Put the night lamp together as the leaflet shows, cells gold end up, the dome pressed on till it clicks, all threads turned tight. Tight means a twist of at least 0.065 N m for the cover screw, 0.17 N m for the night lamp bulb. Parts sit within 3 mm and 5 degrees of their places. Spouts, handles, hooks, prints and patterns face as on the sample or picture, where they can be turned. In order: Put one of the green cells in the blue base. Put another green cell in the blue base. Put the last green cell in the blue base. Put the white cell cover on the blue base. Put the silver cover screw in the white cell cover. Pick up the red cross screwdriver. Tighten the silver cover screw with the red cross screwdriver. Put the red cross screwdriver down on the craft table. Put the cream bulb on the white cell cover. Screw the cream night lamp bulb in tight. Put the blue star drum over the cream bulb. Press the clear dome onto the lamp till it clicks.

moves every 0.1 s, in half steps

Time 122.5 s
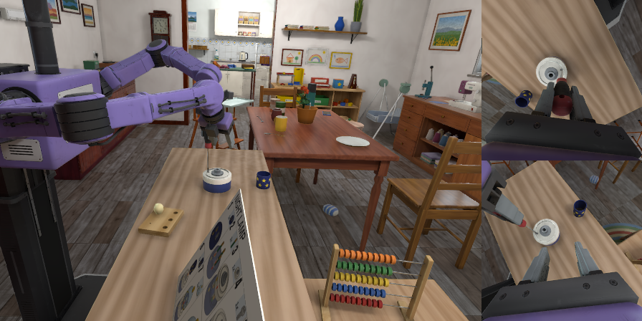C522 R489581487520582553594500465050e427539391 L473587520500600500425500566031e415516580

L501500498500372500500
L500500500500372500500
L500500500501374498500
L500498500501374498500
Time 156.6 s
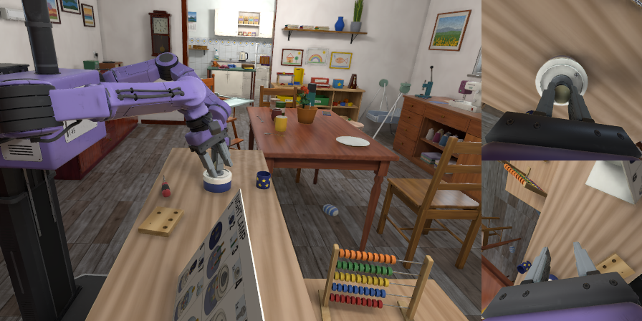C522 R491584437538592506431533435046e413531372 L482617519500600500458500591029e426529571

L500510500500570500500
L502502501500500500500
hold
hold
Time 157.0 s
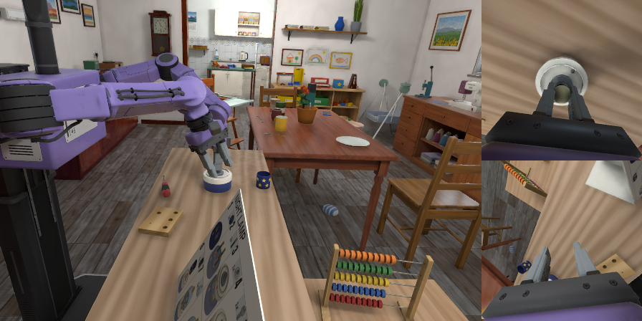C522 R491584437538592506431533435046e413531372 L482617519500600500477500597029e426529571

hold
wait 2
L498506499
L497510501499502502500
L497512501499514502500
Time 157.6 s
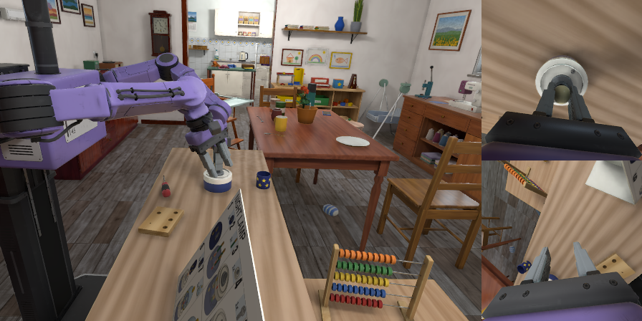C522 R491584437538592506431533435046e413531372 L482617519500600500473500596029e426529571

L497512501499526502500
L497512501499536502500
L498512499499538502500
L500512500500528500500
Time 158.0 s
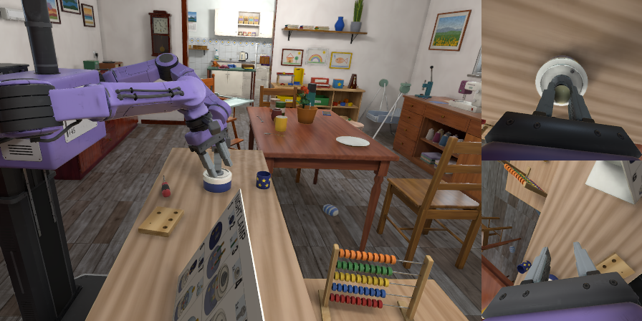C522 R491584437538592506431533435046e413531372 L482617519500600500492500600029e426529571

L500512500500516500500
hold
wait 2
L502502501500500500500
hold
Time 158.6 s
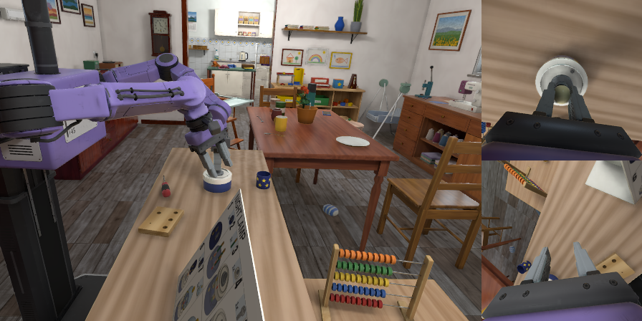C522 R491584437538592506431533435046e413531372 L482617519500600500495500600029e426529571

hold
hold
L500500500
hold
hold
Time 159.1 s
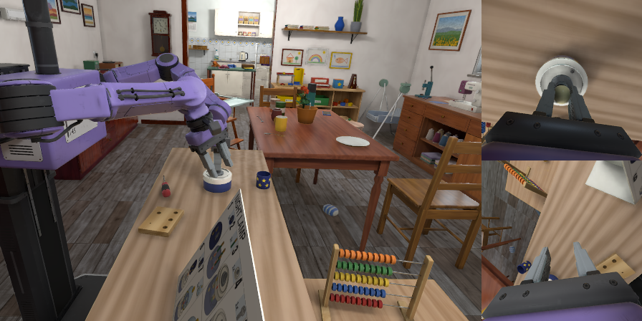C522 R491584437538592506431533435046e413531372 L482617519500600500495500600029e426529571

hold
L500500500500500500512
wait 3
L500500500
hold
hold
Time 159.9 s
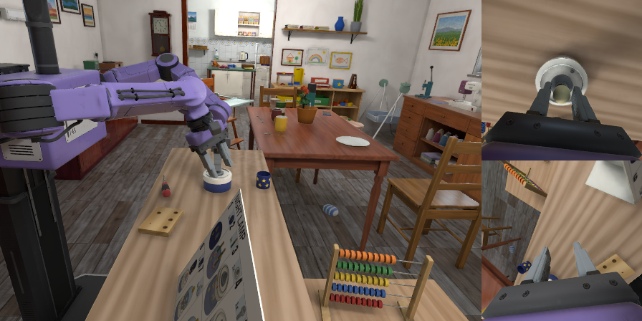C522 R491584437538592506431533435046e413531372 L482617519500600500495500600041e426529571

L500478500500504500500
L499456502500502500500
L506442502499490497500
L510446503499478497500
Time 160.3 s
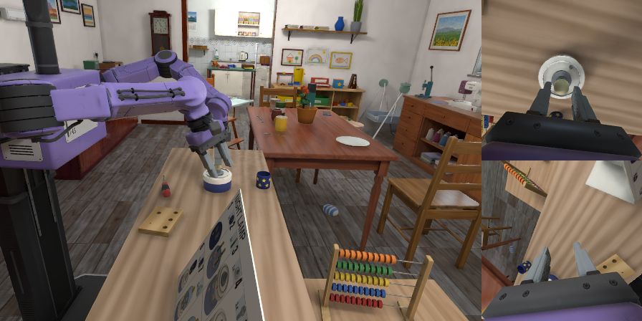C522 R491584437538592506431533435046e413531372 L483610519501600500493500600041e424526572

L516460503499466496500
L520474502499460496540
L520486502497456495540
L520490502497456495540
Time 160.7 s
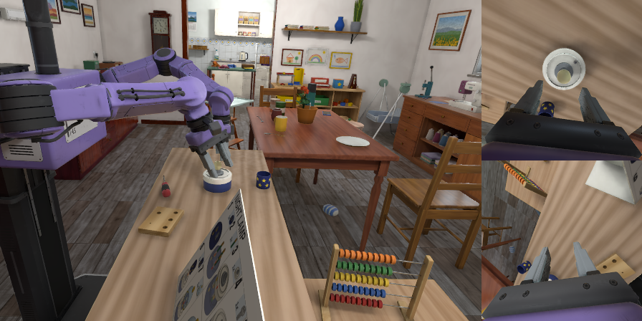C522 R491584437538592506431533435046e413531372 L486605519504600499468502595080e424524572

L522492503498456493515
L522492503498456493500
L520494502496458492500
L520496502495458494500
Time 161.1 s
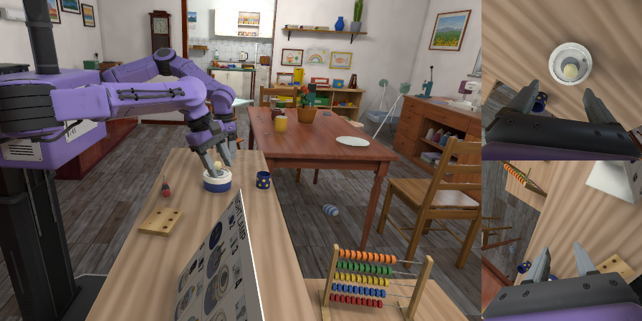C522 R491584437538592506431533435046e413531372 L490604520507600499446505584085e424524571

L522496505495456494500
L522496505495456494500
L520496502494456494500
L520496502494458494500
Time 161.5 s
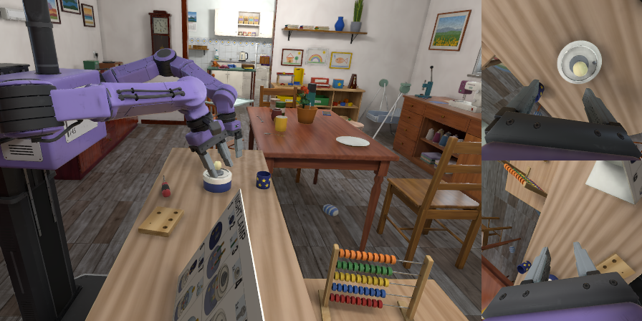C522 R491584437538592506431533435046e413531372 L494603520512599498423510563085e424525571

L522496503494458494500
L522498505494458494500
L520498502494456494500
L520498502492456493500
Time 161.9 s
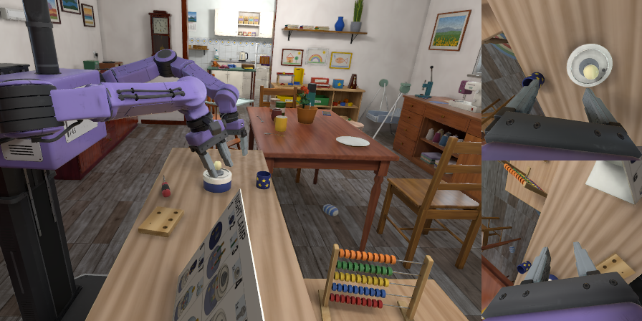C522 R491584437538592506431533435046e413531372 L498602521516599498409515539085e425525571

L522498503492458493500
L522500505492458493500
L520502504491458495500
L520504502491458495500
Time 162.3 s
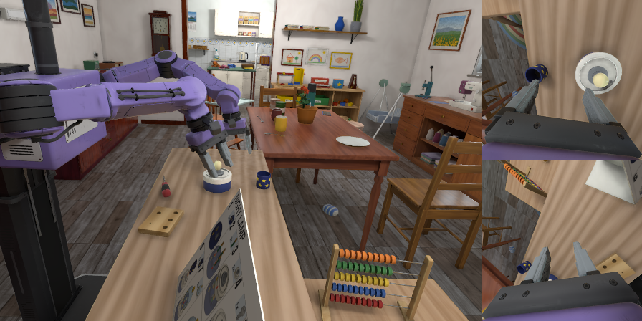C522 R491584437538592506431533435046e413531372 L502602522520598497403520512085e425526570

L520504502489458495500
L520504502489458495500
L522504505489458495500
L522504505489458495500
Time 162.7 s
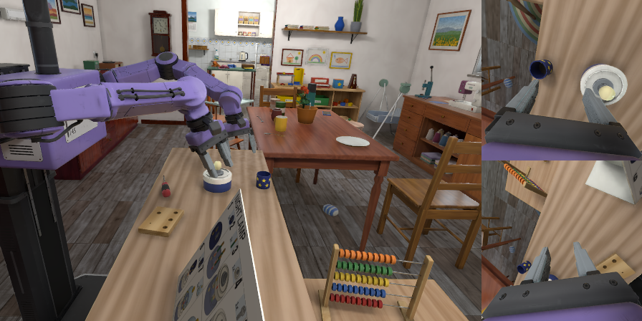C522 R491584437538592506431533435046e413531372 L506603522524597497404523484085e426528570

L520506502489458495500
L520508502487458494500
L522508503487458494500
L522508505487458494500
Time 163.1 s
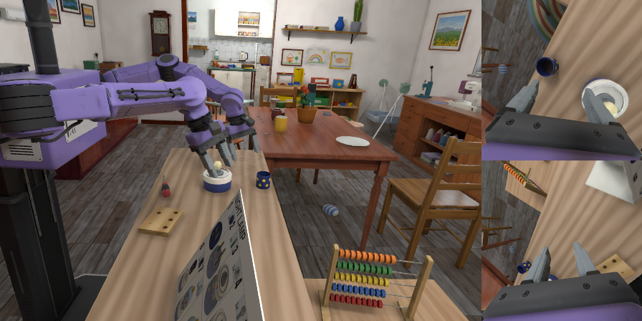C522 R491584437538592506431533435046e413531372 L510605523528596496413524457085e427530569

L520510502487458494500
L520512502487458496500
L520510502487458496500
L522510503485460495500
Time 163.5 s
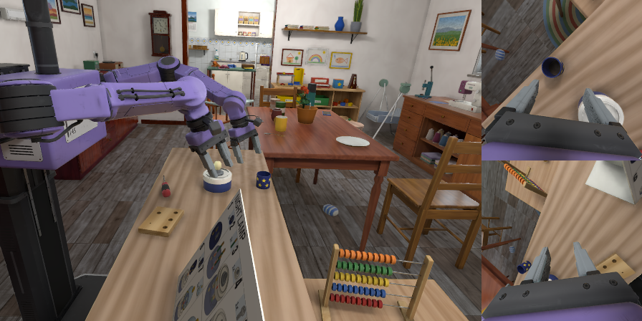C522 R491584437538592506431533435046e413531372 L514607523532595496429521433085e428532568

L520512504485460493500
L520512504485460493500
L520512504485460495500
L522514503483460495500
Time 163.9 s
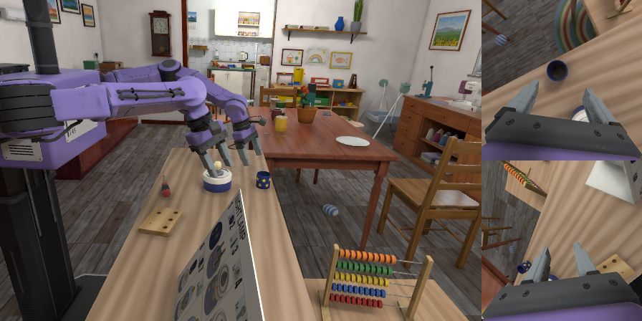C522 R491584437538592506431533435046e413531372 L517609524536593496447517417085e428534568

L522514503483460495500e507510490
L520516502483460495500
L520518502483460495500
L520522504482460497500
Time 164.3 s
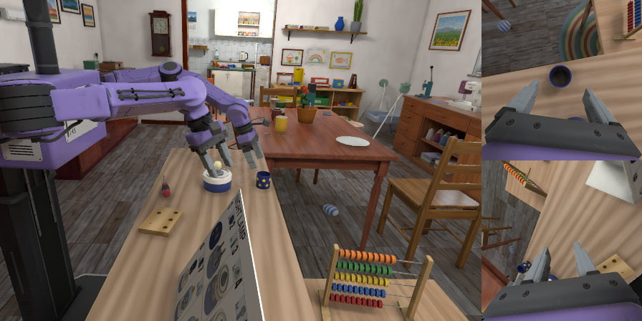C522 R491584437538592506431533435046e413531372 L521612524540592495473507404085e429536566

L518528503484464497500
L516532503487472496500
L508526500492484498500
hold
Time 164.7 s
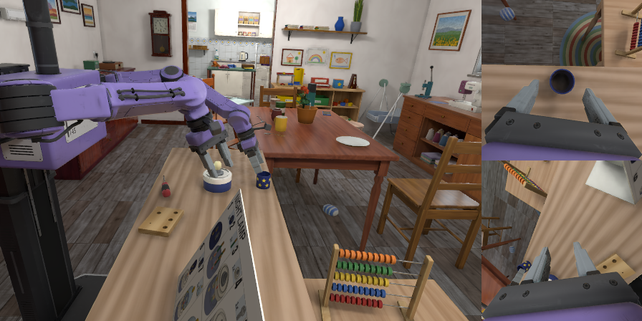C522 R491584437538592506431533435046e413531372 L524617525542591495489500401085e431540565

hold
hold
hold
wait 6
L506514500500500500491
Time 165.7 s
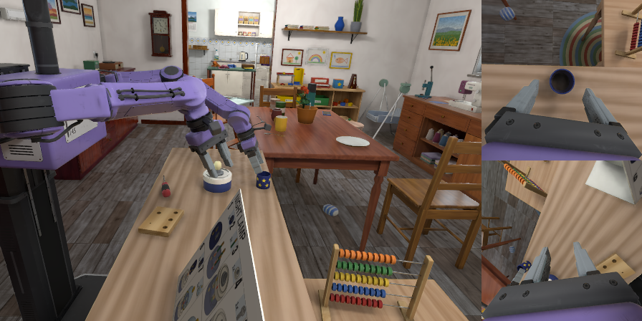C522 R491584437538592506431533435046e413531372 L524617525542591495489500401085e431541565

L515530498
L520544498
L522548496
L520544498
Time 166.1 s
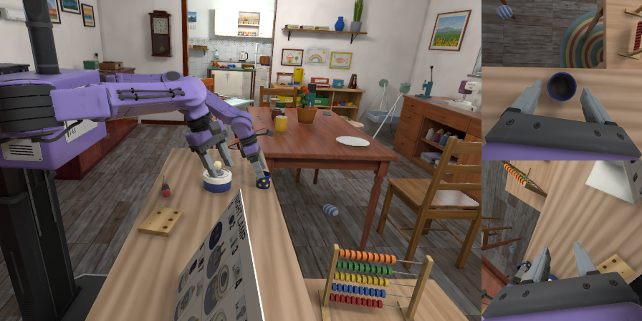C522 R491584437538592506431533435046e413531372 L527624524542591495489500401076e432546560

L517536499
L510522501
hold
hold
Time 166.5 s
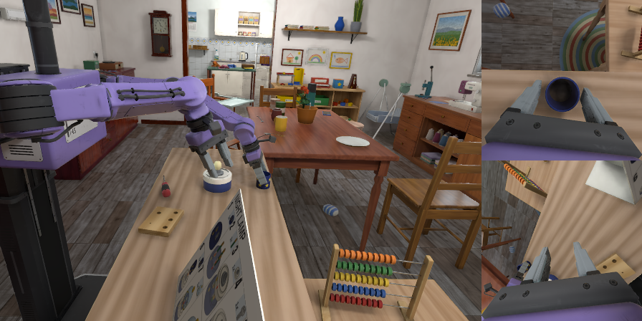C522 R491584437538592506431533435046e413531372 L529629524542591495489500401076e433551557

L500498500
hold
L500498500500498500476
L500500500
hold
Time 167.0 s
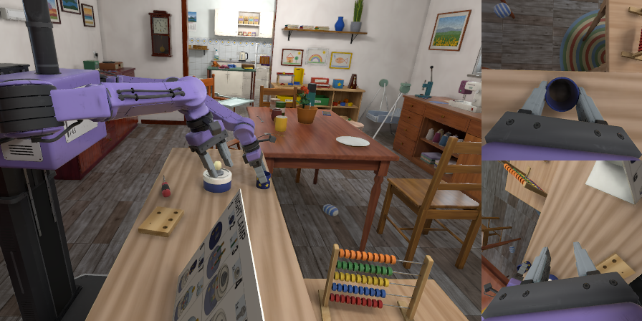C522 R491584437538592506431533435046e413531372 L529629524542591496490500401056e433551557

L500500500500500500495
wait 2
L492476498500502500500
L482450497500506500500
L461424496500512500500
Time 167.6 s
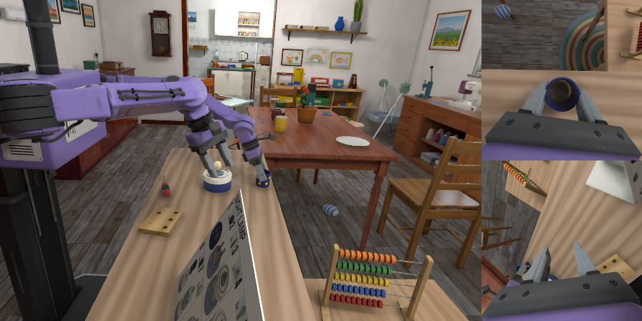C522 R491584437538592506431533435046e413531372 L529627524542591495489500401056e433548559

L437414493499518502500
L419410490499522502500
L411414489501526503500
L405422487501528503500
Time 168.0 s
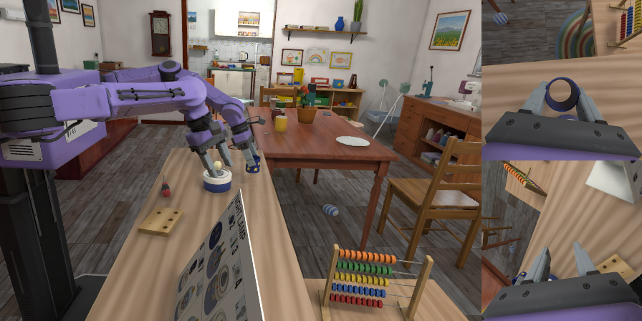C522 R491584437538592506431533435046e413531372 L516609522541590490476500403056e426534572

L399430488501530503500
L392444485499532502500
L385458485499532502500
L389482487499532502500
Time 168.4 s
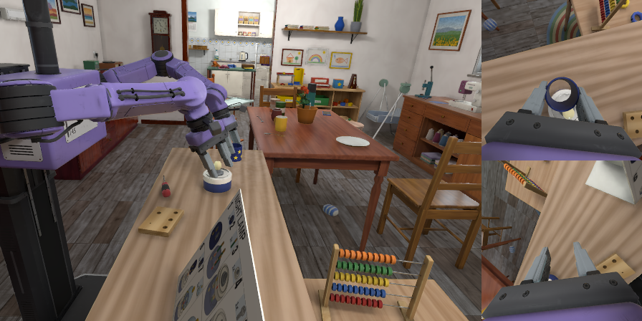C522 R491584437538592506431533435046e413531372 L496598520539591482458501409056e416526585

L404506487500528500500
L438540491499520502500
L472564496
L494572500499502502500
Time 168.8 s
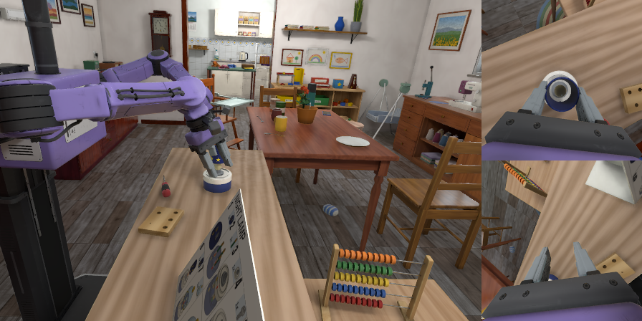C522 R491584437538592506431533435046e413531372 L483603518536591477446500416056e412527591

L500562500
L500536500
L498514499
hold
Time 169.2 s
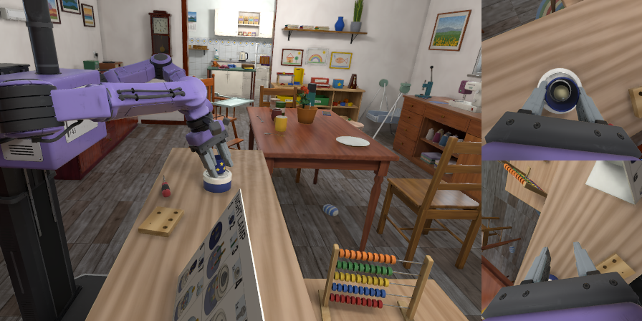C522 R491584437538592506431533435046e413531372 L484611518536591477446500416056e414530590

hold
hold
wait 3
L500504500
L500508500
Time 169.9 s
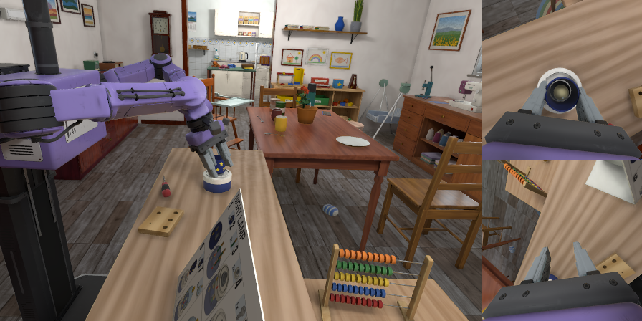C522 R491584437538592506431533435046e413531372 L483611518536591477446500416056e414530590

L500512500
L500512500
L500512500
L499510502
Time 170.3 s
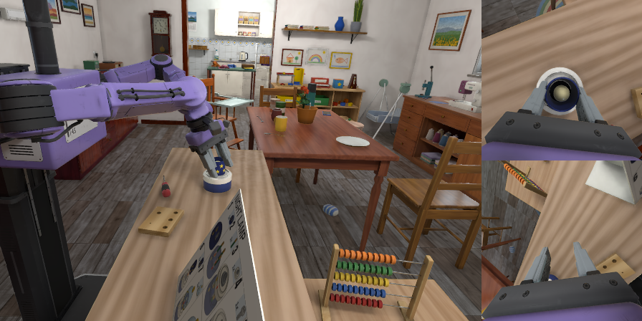C522 R491584437538592506431533435046e413531372 L483614518536591477446500416056e414531590

hold
hold
L498502499
hold
hold
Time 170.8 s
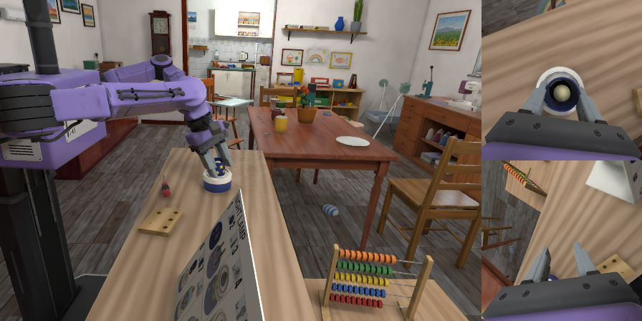C522 R491584437538592506431533435046e413531372 L483614518536591477446500416056e414532590

L500502500500502500512
hold
hold
hold
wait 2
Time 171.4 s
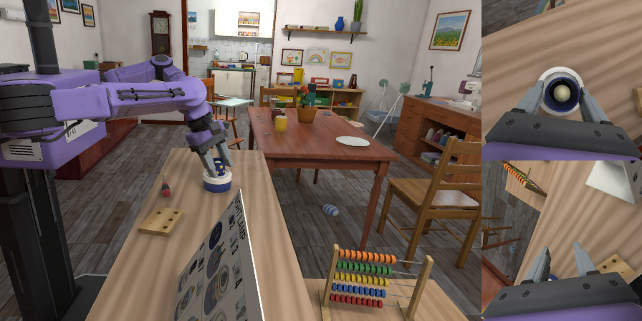C522 R491584437538592506431533435046e413531372 L483615518536591477445500416068e414532590

R492504472497500501510 L500470500
R480510443495500503500 L500442506
R468516408493500502500 L504428535504498499500
R462520388491500503500 L508436569511496499500
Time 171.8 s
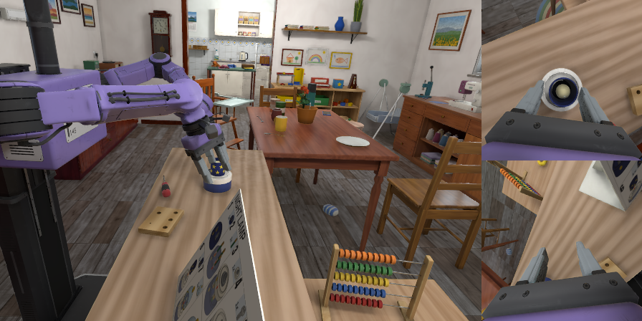C522 R489585429537593503431530435056e409532367 L484607520536591478446501416068e411529592

R459522376490500505500 L515458605517496499500
R459522376490502505500 L520480625519496500500
R459524376490502505500 L521496636521496500500
R459524376488500505500 L521500636523496499500
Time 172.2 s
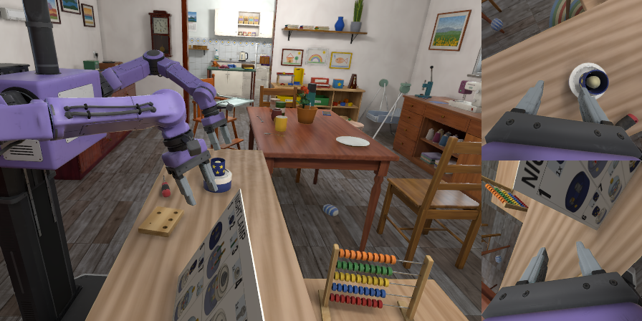C522 R481589406535594498430525433056e395536356 L487601541537592488448510415068e403527598

R457524374488500505500 L519500636523496499500
R457524374487500507500 L519500636523496499500
R459522374489502507500 L520502638521496498500
R459522374488502505500 L519502634521496498500
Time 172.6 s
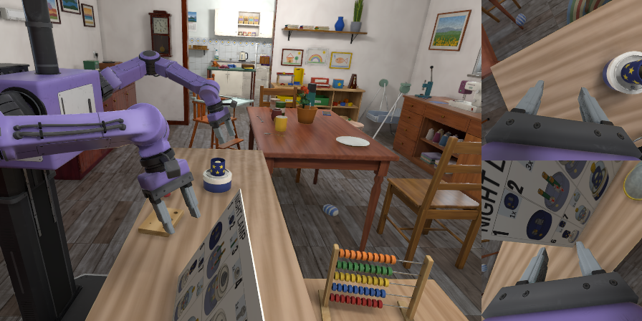C522 R474593386533594492429519432056e381541350 L490601563538593500450521416068e397528602

R459522374488502505500 L516502612517496499500
R458522372488500505500 L512500583515496500500
R458522372490500505500 L507498546
R458524372490502505500
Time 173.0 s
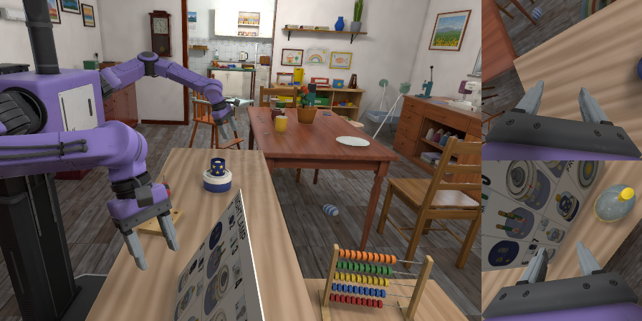C522 R466598360530594485429512431056e368548347 L492601583538592511452529418068e395529604

R457524374488502505500 L501500504503500499500
R459522374487502507500
R459522374488500505500
R462520379490500505500
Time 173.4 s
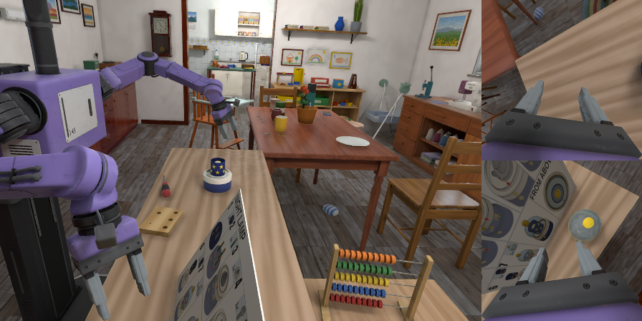C522 R459602339527594480428506431056e360554347 L492601583538592512452530418068e395529604

R466518399491500503500
R475512425492502504500
R486506458
hold
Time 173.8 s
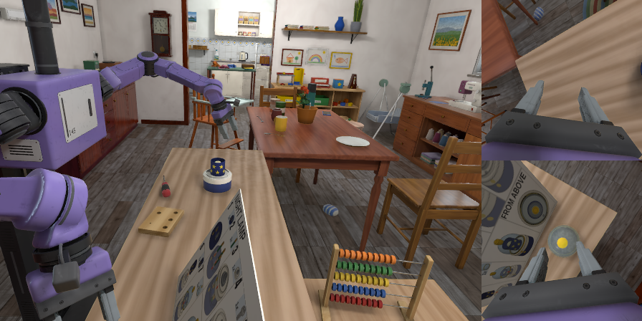C522 R453605321524594475428500431056e357556347 L492601583538592512452531418068e395529604

R499500497
hold
hold
hold
hold
